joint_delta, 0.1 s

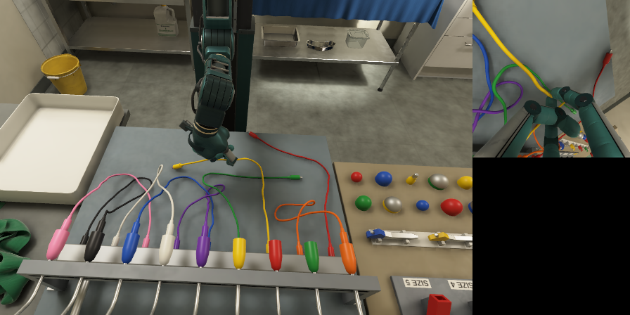R joints -3 10 97 -17 -100 -114, 422 42 927, -16 35 -92, -37 85 38, 14, tips 0 29 106, 7 4 152, -7 4 152. Torso joints 824. Base. Camera 877 67 1526, -61 0 -79, -3 100 3

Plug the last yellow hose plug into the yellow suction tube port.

R507501432518578466496t500500500i486492491m506497497 B500500500
